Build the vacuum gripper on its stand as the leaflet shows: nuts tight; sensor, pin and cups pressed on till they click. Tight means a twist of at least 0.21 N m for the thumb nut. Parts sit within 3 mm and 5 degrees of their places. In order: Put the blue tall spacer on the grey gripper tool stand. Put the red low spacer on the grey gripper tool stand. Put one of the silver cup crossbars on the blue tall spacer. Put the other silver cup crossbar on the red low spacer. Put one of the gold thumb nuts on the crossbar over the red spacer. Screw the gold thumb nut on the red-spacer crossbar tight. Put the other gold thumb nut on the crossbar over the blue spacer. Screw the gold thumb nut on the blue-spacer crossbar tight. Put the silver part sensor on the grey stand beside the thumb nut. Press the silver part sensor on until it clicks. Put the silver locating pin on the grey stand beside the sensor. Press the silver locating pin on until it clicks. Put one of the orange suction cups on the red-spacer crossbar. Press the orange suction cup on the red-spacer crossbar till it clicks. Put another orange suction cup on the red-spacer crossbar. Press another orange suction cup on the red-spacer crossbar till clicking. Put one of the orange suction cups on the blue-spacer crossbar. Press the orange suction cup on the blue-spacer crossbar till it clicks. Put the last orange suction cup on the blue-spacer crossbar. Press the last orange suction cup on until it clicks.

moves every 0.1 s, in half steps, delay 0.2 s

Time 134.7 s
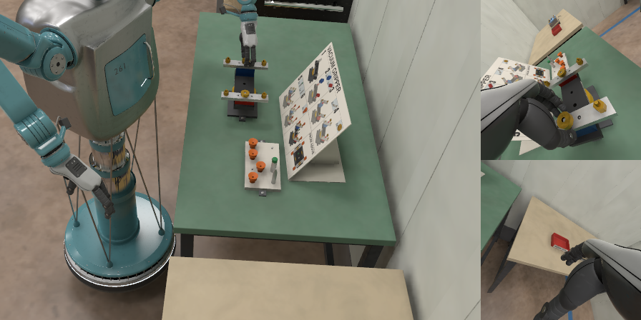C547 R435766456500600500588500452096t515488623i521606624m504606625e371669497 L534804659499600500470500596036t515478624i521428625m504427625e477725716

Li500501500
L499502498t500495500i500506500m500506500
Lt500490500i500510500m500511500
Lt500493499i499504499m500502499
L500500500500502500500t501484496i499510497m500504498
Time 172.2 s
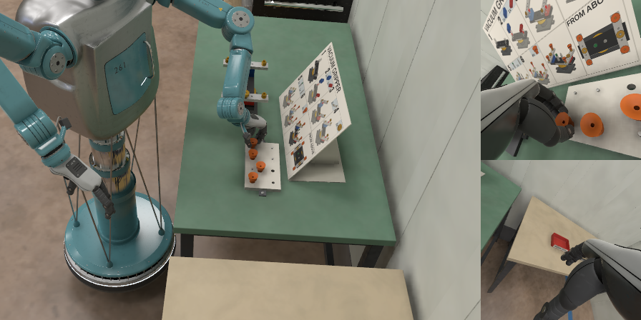C547 R435766456500600500588500452096t515488623i521606624m504606625e371668496 L542831579500600500423500436021t516470623i521435625m504432624e523749627

L500496500i499517494m501510497
L501476502
L501454506t502477492i500515495m501509497
L506432526
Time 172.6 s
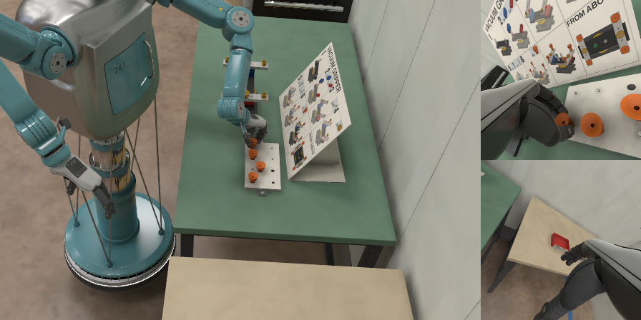C547 R435766456500600500588500452096t515488623i521606624m504606625e371668496 L542831579500600500423500436021t515470623i521436625m503433625e523749627

L510418550t502479492i499514495m501508497
L516414567t502479493i499514496
L517418576t502480493i499513496
L519424584
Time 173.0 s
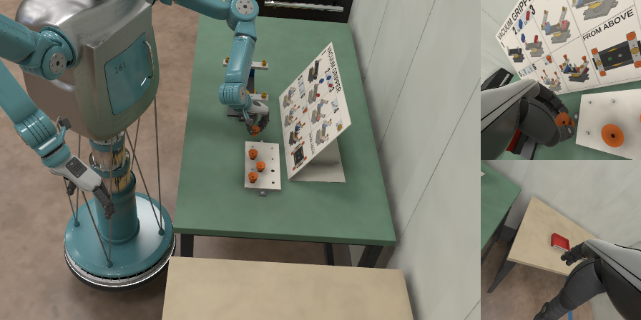C547 R435766456500600500588500452096t515488623i521606624m504606625e371668496 L543820583501600500423500436021t516470623i522436625m504433625e527740635

L519432588
L520442593
L520456590
L517488569
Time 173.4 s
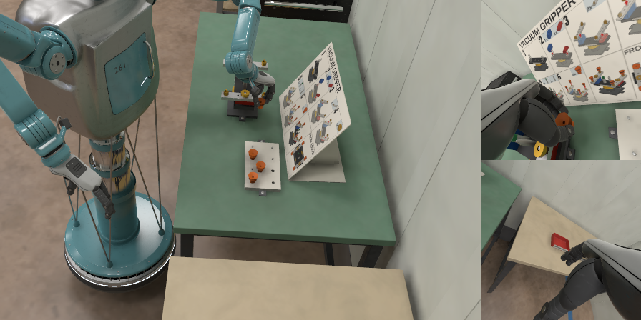C547 R435766456500600500588500452096t515488623i521606624m504606625e371668496 L547801602501600500423500436021t516470623i522436625m505433625e528730654

L511518542t501481494
L504522519
hold
hold
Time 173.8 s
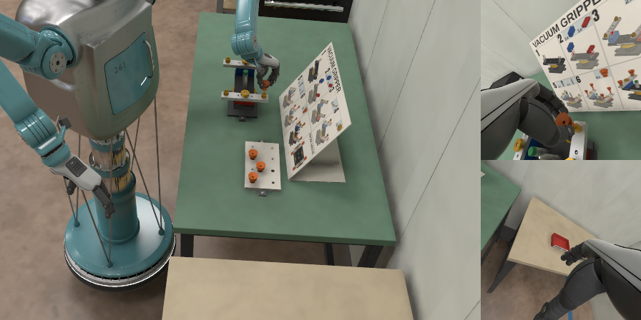C547 R435766456500600500588500452096t515488623i521606624m504606625e371668496 L551798617500600500423500436021t516470624i522436625m505433625e525727669

hold
L502506499
L503512498498500501500
L501516497t502480493
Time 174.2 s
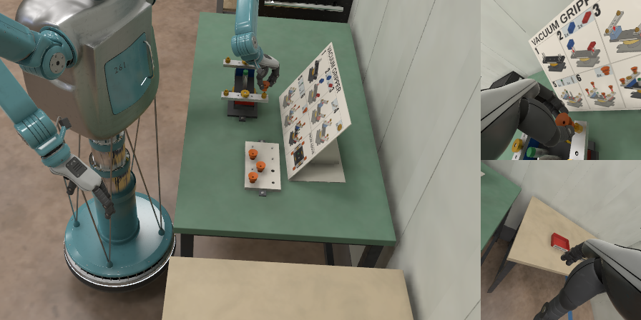C547 R435766456500600500588500452096t515488623i521606624m504606625e371668496 L551799618500600500423500436021t515471624i522436625m505433625e524727670

L500514500
L500512500
L500510500t502479493
hold
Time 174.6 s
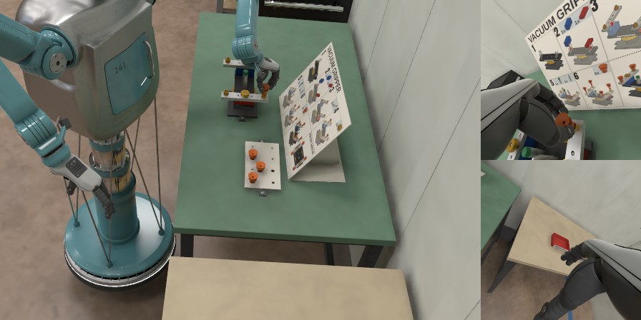C547 R435766456500600500588500452096t515488623i521606624m504606625e371668496 L551802617500600499423499436021t516471624i522436625m505433625e525729669

hold
hold
Lt501489497i499507498m500504499
L500500500t499500500i500501500m500501500
Lt500501500i500499500m500499500
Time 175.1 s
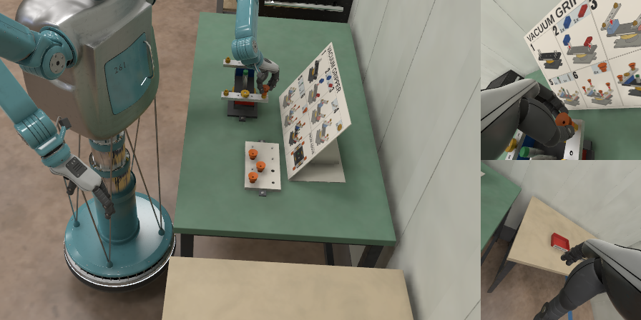C547 R435766456500600500588500452096t515488623i521606624m504606625e371668496 L551803617500600499423499436021t516471624i522436625m505433625e525729669

Lt500501500i500498500m500498500
Lt500501500i500498500m500497500
L500496500t500502500i500497500m500497500
L500484500t500507500i500494500m500495500
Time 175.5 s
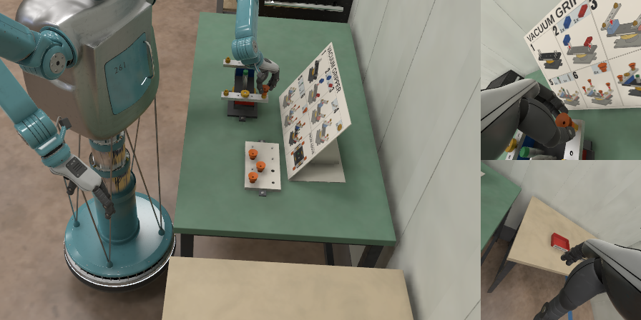C547 R435766456500600500588500452096t515488623i521606624m504606625e371668496 L551803617500600499423499436025t515473624i522434625m504432625e525729669

L499472498t500506500m500497500
L494474494i500496500
L487484489502500499500
L479494484
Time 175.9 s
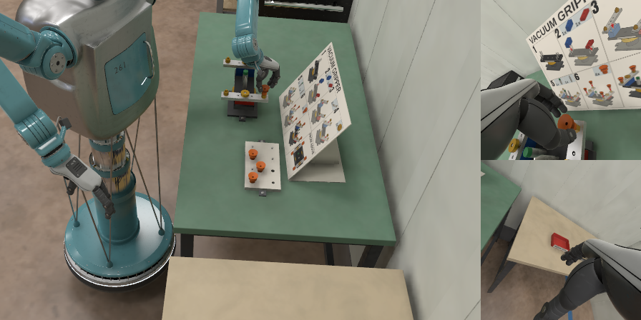C547 R435766456500600500588500452096t515488623i521606624m504606625e371668496 L551800617500600499423499436035t515478624i522429625m504427625e524728669

L475502482
L481508488i499499500
L493512495
L499516498
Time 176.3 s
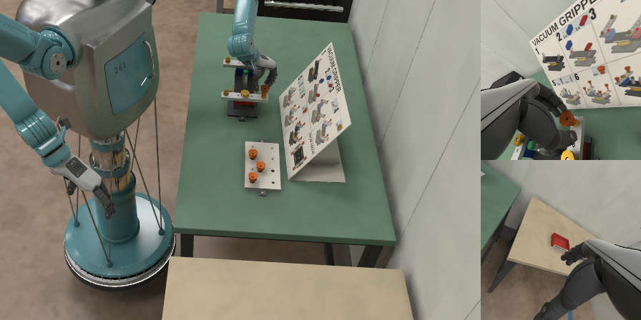C547 R435766456500600500588500452096t515488623i521606624m504606625e371668496 L547798614500600500423500436037t515479624i522427625m504427625e525728667

L500520500
L498524501
L498528501
L498528501i501499501m500498502
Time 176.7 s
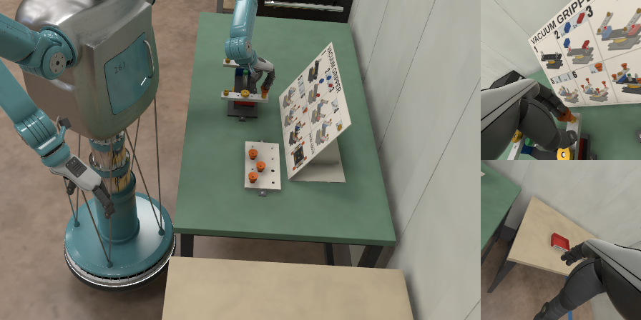C547 R435766456500600500588500452096t515488623i521606624m504606625e371668496 L546800613501600500423501436037t515479624i521428625m504428624e526729666

hold
Li501498502
Li501497502m500497503
Lm500496503
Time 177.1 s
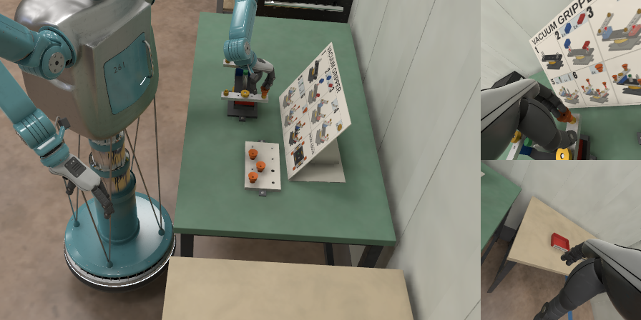C547 R435766456500600500588500452096t515488623i521606624m504606625e371668496 L547800613503600501423503436036t515479624i521428624m504428624e526729665

Li501496502
L498526501t500503500i501493501m500493502
L498514501t500505501i501489501m500489503
L498500501i501488500m500488502
L500482496t500503500i501489500m500488502
L502468483498498504500i501495500e503478494
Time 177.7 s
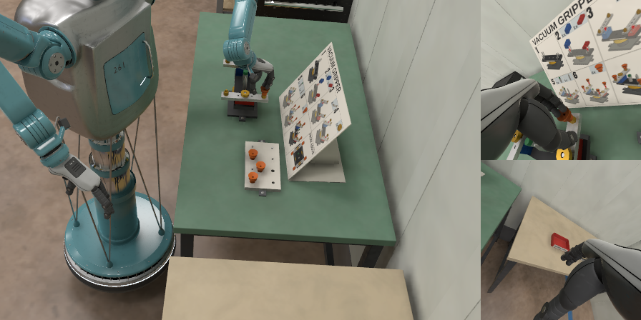C547 R435766456500600500588500452096t515488623i521606624m504606625e371668496 L546800613503600501423503436041t515482624i521426626m504426625e526729665

L497474451498494501500i500503500m500501499e512482453
L493494421498492501500i499505500m500506499e516496416
L491516406501490502500e514498397
L493528405500490500500m500504499e506506388
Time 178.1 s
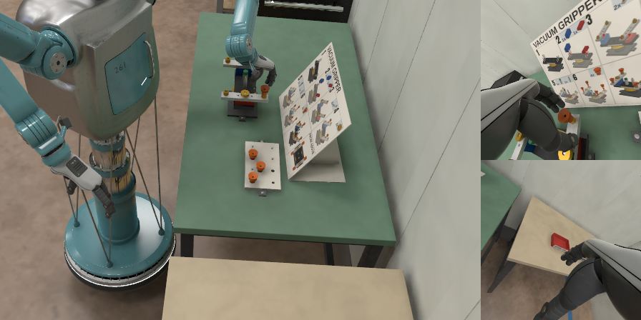C547 R435766456500600500588500452096t515488623i521606624m504606625e371668496 L546795609501600500424500434053t515484624i522417626m504415627e527726661

L492538407500490500500
L491546410500490500500
L493554413499492498500
L492560419497492499500
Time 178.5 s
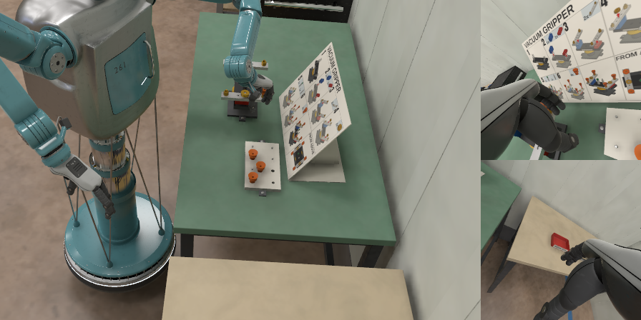C547 R435766456500600500588500452096t515488623i521606624m504606625e371668496 L544800589500600500430500429048t515484624i521421626m504422625e528728638

L494570430498494501500
L495574440500494500500
L497570463
L500558484
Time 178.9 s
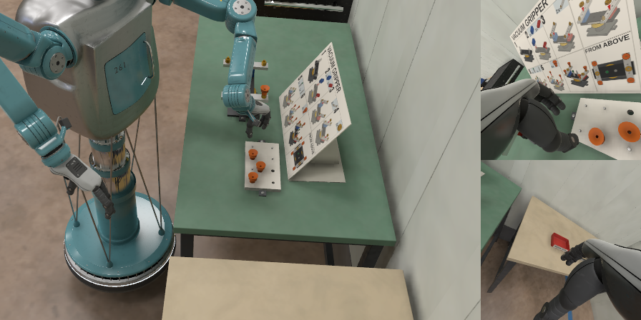C547 R435766456500600500588500452096t515488623i521606624m504606625e371668496 L543813572499600500434500425048t515485624i521421626m504422625e523738619

L501534497
L500512500
hold
hold
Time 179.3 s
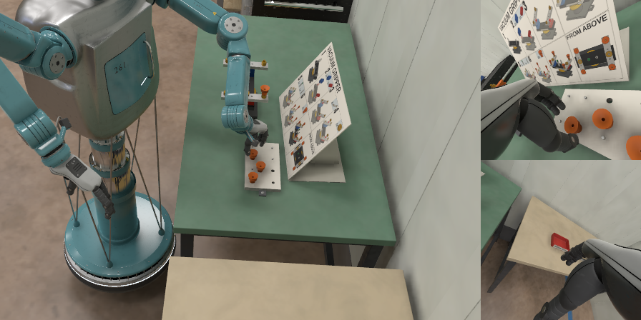C547 R435766456500600500588500452096t515488623i521606624m504606625e371668496 L542825567499600501435500424048t515485624i521421626m504422625e518746612

L500514500t500495500i500507499m500505500
L501528502t500490500i500512499m500511500
L500532500t500489500i500513500m500512500
L500524500t500490500i500510500m500510500
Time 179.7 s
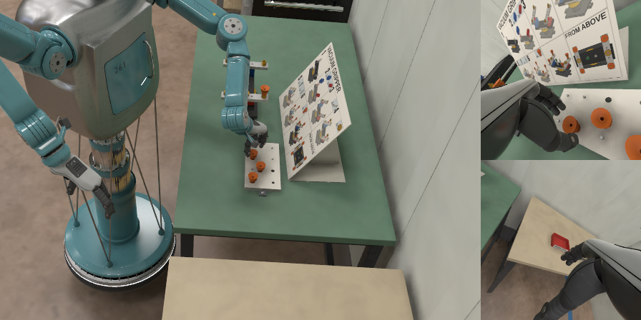C547 R435766456500600500588500452096t515488623i521606624m504606625e371668496 L542826567500600500435500424046t515484624i521422626m504423625e518746611

Lt500497500i500504500m500505500
L500504500t500497499i500502499m500501499
Lt501486496i500509497m500503498
Lt502475492i499515495m500507497
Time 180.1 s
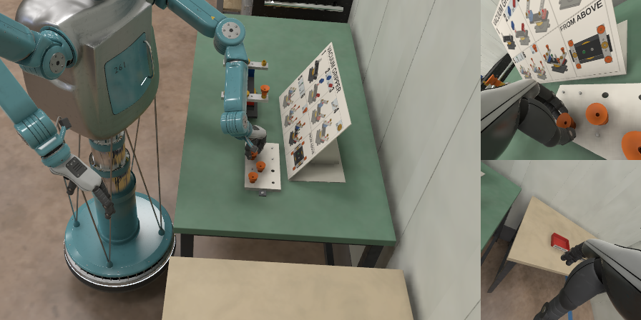C547 R435766456500600500588500452096t515488623i521606624m504606625e371668496 L542831567500600500435500424025t515475625i521434626m504434626e516749610

Lt503473491i499517494m500508497
Lt503473490i499519493m500511496
L500500500
L500496500
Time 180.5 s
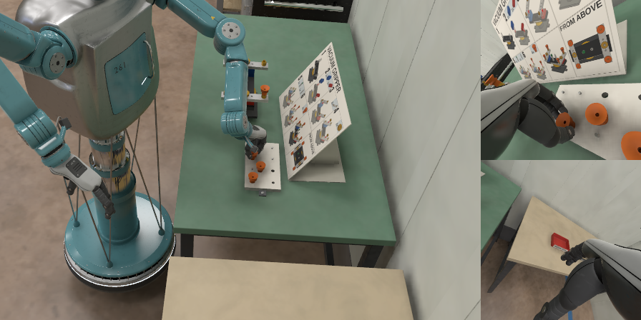C547 R435766456500600500588500452096t515488623i521606624m504606625e371668496 L542831567500600500435500424022t515472624i521435625m504434625e516749610

L500480500t503475491m501510497
L498458504t502481495i499515496m501508498
L491436519500496500500t501485496i499512497m501507498
L484420540500492500500t501486496i499511497m501506498
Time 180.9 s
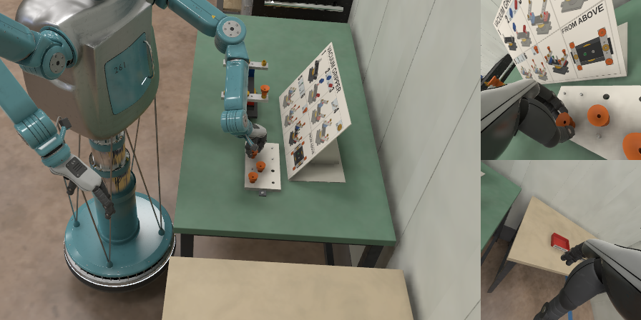C547 R435766456500600500588500452096t515488623i521606624m504606625e371668496 L542828567500600500435500424022t515472624i521435625m503435625e517748611

L477418555500488500500
L469424567500486500500e532434558
L466432576501484502500t501483495i500511496e525420555
L461436581501484502500t501482495i500512496m500506498e518418554
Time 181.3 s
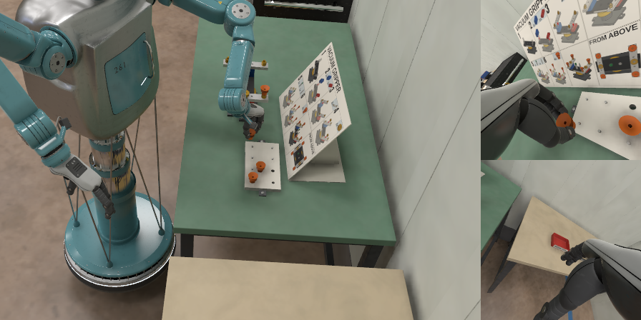C547 R435766456500600500588500452096t515488623i521606624m504606625e371668496 L538812576501600499440500420023t515473624i521436625m504435625e523739620

L459442584501484502500t501481494e512430560
L459450589501482502500t502480494i499513496m500507497e508448565
L459456591504482502500e503448565
L458464594504480502500e500454567
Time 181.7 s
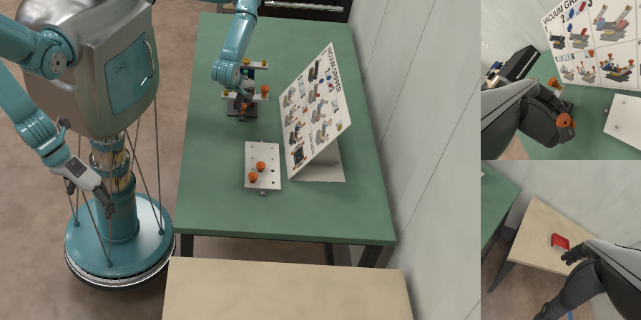C547 R435766456500600500588500452096t515488623i521606624m504606625e371668496 L530799592501600499449499414022t515473624i521436625m504435625e528723633

L457478593501480502500e499476573
L458498587501482502500e498498568
L470526564501488502500e499514545
L485540534501492502500
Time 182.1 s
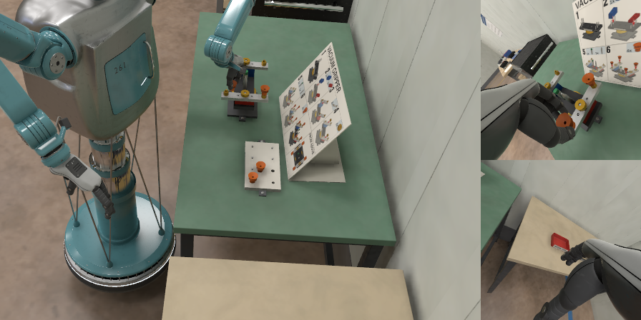C547 R435766456500600500588500452096t515488623i521606624m504606625e371668496 L521793612501600499461499408022t515473624i521436625m504436625e528714648

L495530512
L498512501
hold
hold
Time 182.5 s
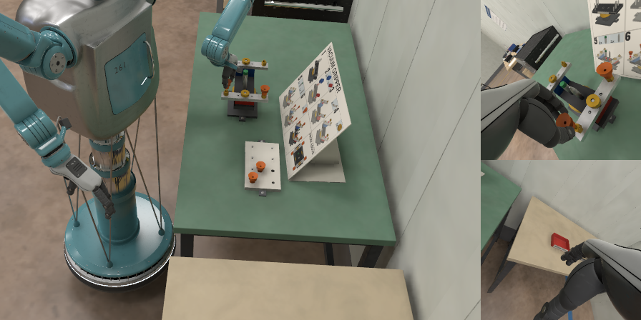C547 R435766456500600500588500452096t515488623i521606624m504606625e371668496 L518799618500600499466499406022t515473624i521436625m504436625e528718654

L501506502
L502510503499500498500
L501514502
L498514501499500498500
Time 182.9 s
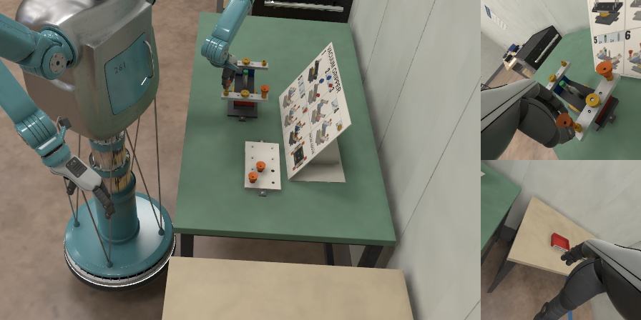C547 R435766456500600500588500452096t515488623i521606624m504606625e371668496 L518799618500600500466500406022t515473624i521436625m504436625e528718653

L500512500
L500510500
hold
hold
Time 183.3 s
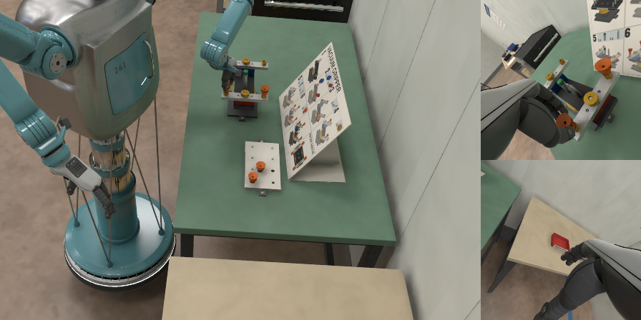C547 R435766456500600500588500452096t515488623i521606624m504606625e371668496 L518802619501600499466499406022t515473624i521436625m504436625e528720653

Lt501479494
hold
Lt500484496i500510497m501505499
Lt500495499i500504499m500502500
L500500500t500501500i500499500m500499500
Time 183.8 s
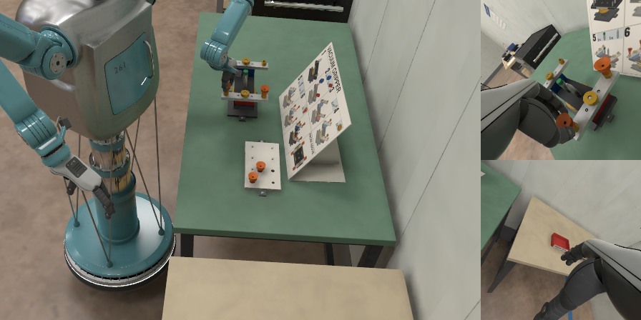C547 R435766456500600500588500452096t515488623i521606624m504606625e371668496 L518803619501600499466499406022t515473624i521436625m504436625e528720653

hold
L500500500t500501500i500498500m500498500
Lt500502500i500498500m500498500
Lt500505500i500493500m500493500
Lt500505500
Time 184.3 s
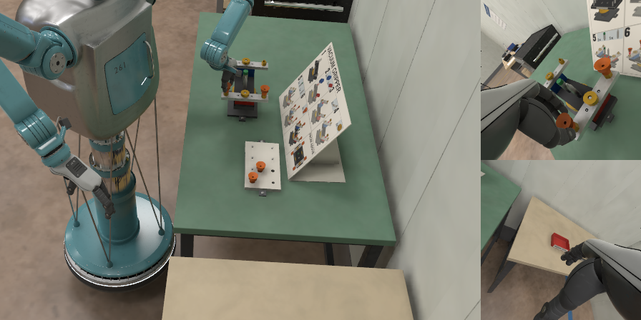C547 R435766456500600500588500452096t515488623i521606624m504606625e371668496 L518803619501600499466499406027t515475624i521434625m504433625e528720653

Lt500503500i500495500
hold
hold
hold
hold
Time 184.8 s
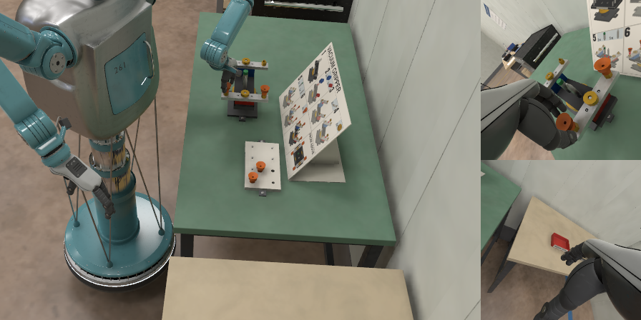C547 R435766456500600500588500452096t515488623i521606624m504606625e371668496 L518803619501600499466499406038t515480624i521427625m504427625e528720653

hold
L500496500
L500484500
L499474498
L495476491501500502500
L494486482
L491494473
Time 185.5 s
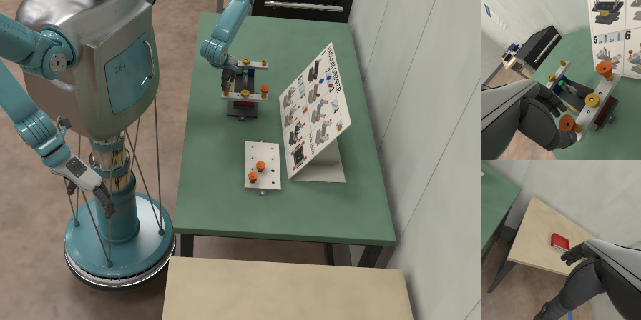C547 R435766456500600500588500452096t515488623i521606624m504606625e371668496 L518800619501600499466499406038t515480624i521427625m504427625e528719654

L489502469501500502500
L492508479
L497512490
L499516498
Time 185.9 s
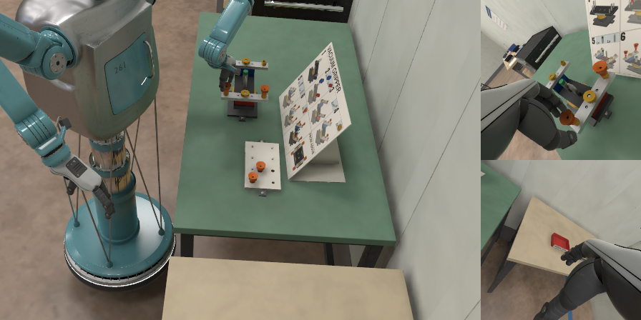C547 R435766456500600500588500452096t515488623i521606624m504606625e371668496 L517798614500600499466500406038t515480624i521427625m504427625e528718648

L500520500
L500524500
L498528501m501499501
L498528501i500498501m501498502
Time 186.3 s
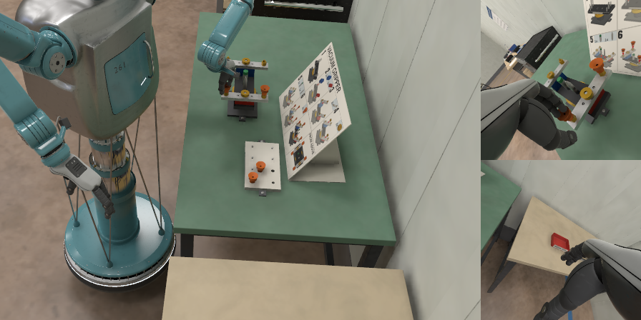C547 R435766456500600500588500452096t515488623i521606624m504606625e371668496 L516800612501600500466501406037t515480624i521428625m504428624e528720646

hold
hold
L500514500t500505500i499491502m501491503
L499498498i499489502m501489503
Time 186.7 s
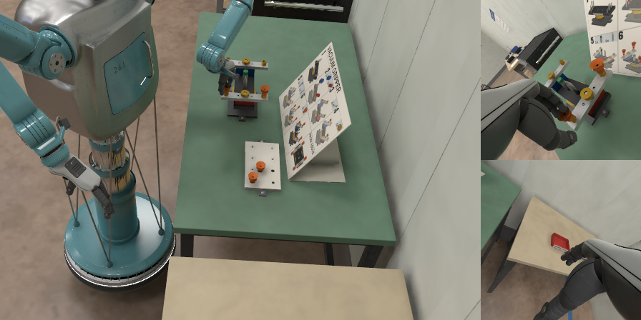C547 R435766456500600500588500452096t515488623i521606624m504606625e371668496 L516800613502600502466502406037t515480624i522428624m504428624e528720645

L503476494495502503500i499489501m501489502
L511458484497506502500i499492500m500492501
L526460453498518501500i500501499m500500499e495468473
L541478420500528500500i501504499m499504499
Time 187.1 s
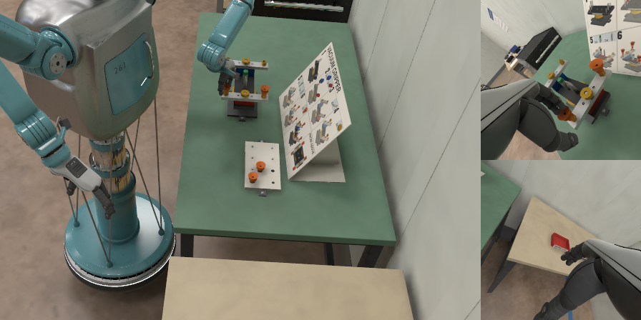C547 R435766456500600500588500452096t515488623i521606624m504606625e371668496 L516798612500600501465501406050t514484624i521419626m505419627e528719646

L550500403500532500500
L552516402500532500500
L553528404499532498500
L551534405497532499500
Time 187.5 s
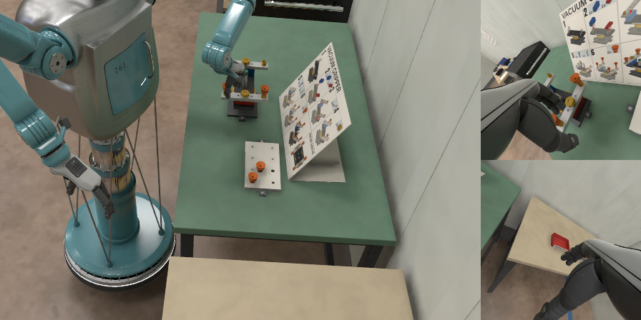C547 R435766456500600500588500452096t515488623i521606624m504606625e371668496 L522793600500600500452500412050t515485624i521420625m504420626e527715637

L549540406497532499500
L550546408499532498500
L548554412499532498500
L545560415497530499500
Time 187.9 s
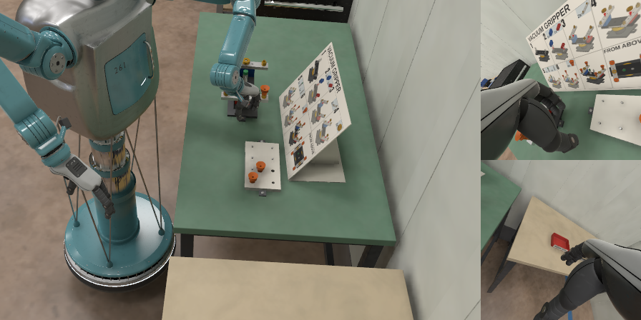C547 R435766456500600500588500452096t515488623i521606624m504606625e371668496 L534800577499600500431500427049t515485624i521421625m504421626e525720622

L543570419497528499500e472568449
L537576429499524498500e466576450
L527576454499516498500
L514566476498510497500
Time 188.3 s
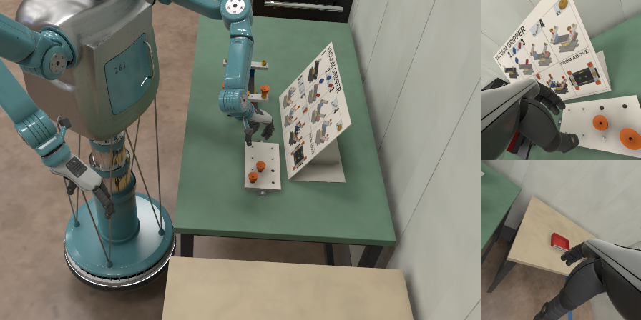C547 R435766456500600500588500452096t515488623i521606624m504606625e371668496 L543810561499600501419500441049t515485624i521421625m504421626e520731609

L505540493
L499516498
hold
hold
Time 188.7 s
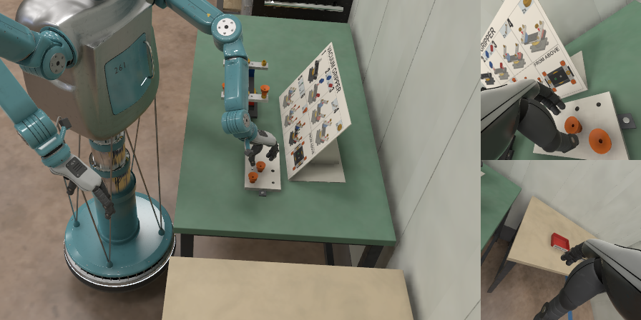C547 R435766456500600500588500452096t515488623i521606624m504606625e371668496 L548825553500600501413500451049t515485624i521421625m504421626e514741603

L503516501t501498500i500502500m500503499
L503530501t501492500i500508500m500509499
L500532500t500489500i500512500m500512500e490532499
L500524500t500489500i500511500m500511500e492528502
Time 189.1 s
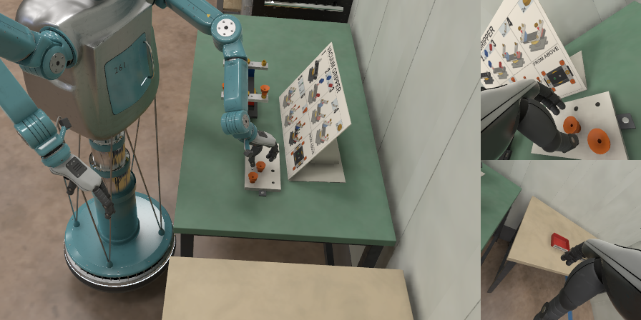C547 R435766456500600500588500452096t515488623i521606624m504606625e371668496 L548826553500600500413500450048t515485624i521421625m504422625e514742603

L498514501t500496500i500504500m500499500e495516503
Lt501494498i499504499m500502499
Lt501484495i499509497m500505498
Lt502476492i499515495m501510497
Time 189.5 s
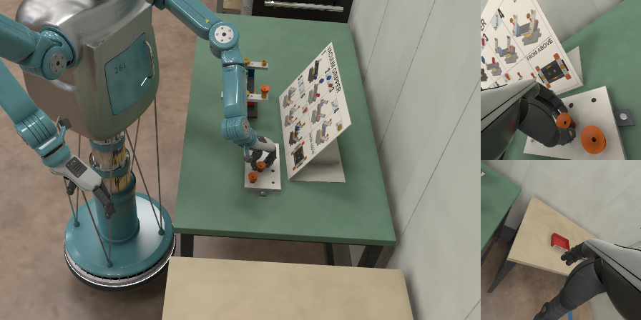C547 R435766456500600500588500452096t515488623i521606624m504606625e371668496 L548831553500600500413500450027t515474624i521433625m504433625e512748603

Lt501483495i500512497m500507498
hold
Lt501483495i499512497m500507498
L500496500t501481494i499513496m501508498
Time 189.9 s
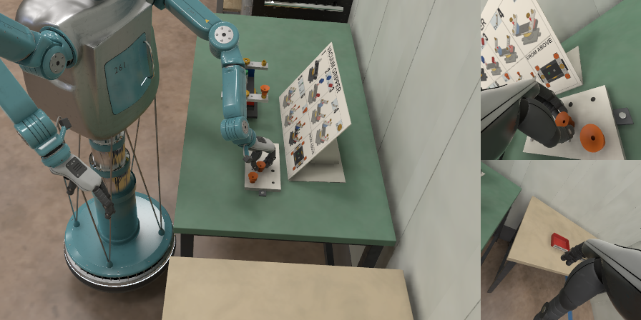C547 R435766456500600500588500452096t515488623i521606624m504606625e371668496 L548831553500600500413500451022t516470623i521434624m504433624e512748603

L501480502t502480494
L500458504i499514496m501508498
L501436522t502479493m500509497
L503424545t502478493
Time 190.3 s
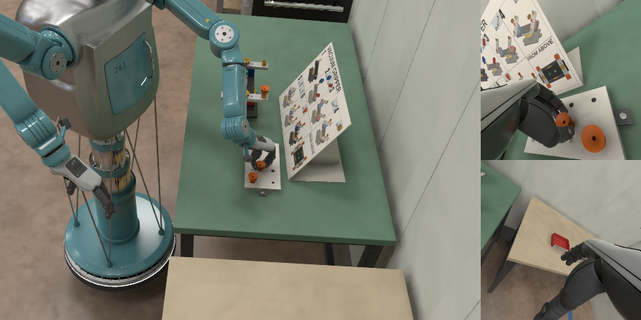C547 R435766456500600500588500452096t515488623i521606624m504606625e371668496 L548830553501600500413500451022t515471623i521435625m504434625e513746603

L504424567t502477492i499515495
L504432581t502475491i500516494m501510496
L503440589t502476492
L502446594t502477492i499515495m501509497
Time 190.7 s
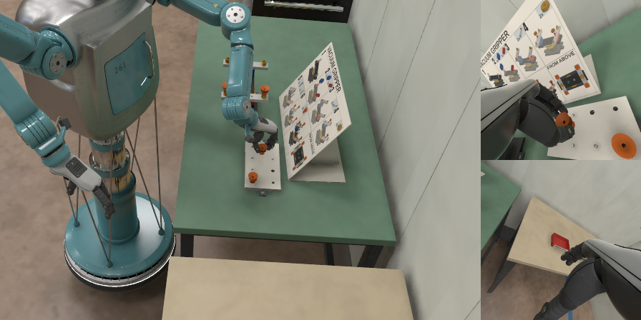C547 R435766456500600500588500452096t515488623i521606624m504606625e371668496 L548815561501600500413501451021t516471624i521435625m503434625e522735614

L504452597
L504456602t502478493i499513496
L504460602
L504464602t501479493m501508497
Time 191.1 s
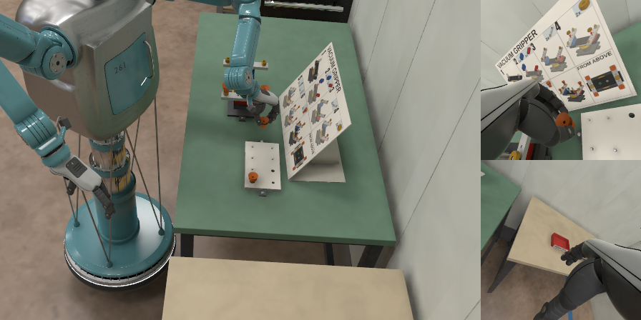C547 R435766456500600500588500452096t515488623i521606624m504606625e371668496 L549803580501600499413500451021t515471624i521436625m504434625e528724634

L504466602t501480494i499512496
L503468605t501481494
L503472605
L503476605
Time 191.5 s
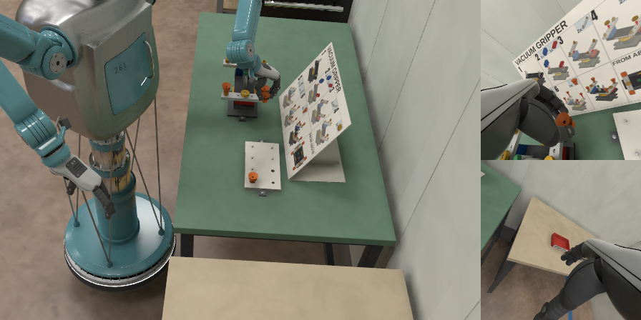C547 R435766456500600500588500452096t515488623i521606624m504606625e371668496 L550795602501600500413500451021t515471624i522436625m504434625e527718656

L503478605
L503480605
L503486605
L504492606
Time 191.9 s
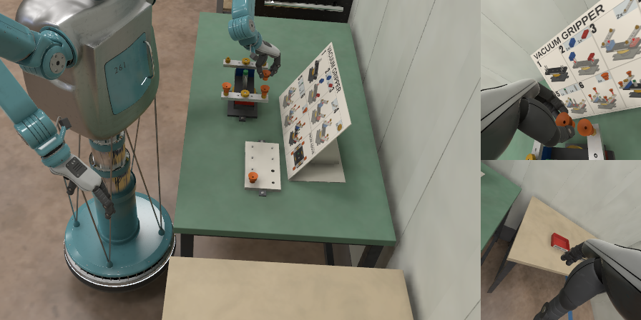C547 R435766456500600500588500452096t515488623i521606624m504606625e371668496 L550789624501600500413500451022t515471624i522436625m504434625e519717680

L504502606
L503514600
L503530572
L501540541
